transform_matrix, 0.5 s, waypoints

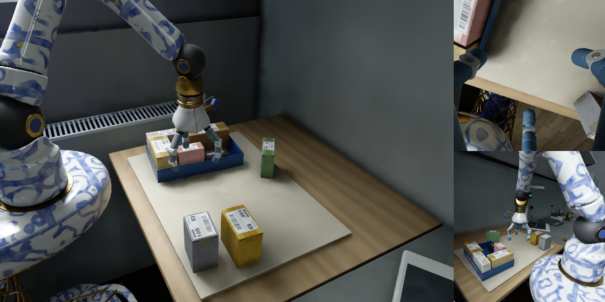R 416 -96 135, 1 2 -100, -28 -96 -2, 103, tips 0 -59 147, 51 30 147, -51 30 146. Base. Camera 6 -757 636, 53 66 -53, 79 -61 2
matrix: 0.960 -0.280 0.011 0.416 -0.280 -0.960 0.021 -0.096 0.004 -0.024 -1.000 0.135; gripper: 0.103; thumb: 0.000 -0.059 0.147; index: 0.051 0.030 0.147; middle: -0.051 0.030 0.146
base: 0.000 0.000 0.000

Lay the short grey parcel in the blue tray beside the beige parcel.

matrix: 0.952 -0.307 0.004 0.318 -0.307 -0.952 0.002 -0.270 0.003 -0.004 -1.000 0.136; thumb: 0.000 -0.060 0.147; index: 0.052 0.030 0.146; middle: -0.052 0.030 0.146
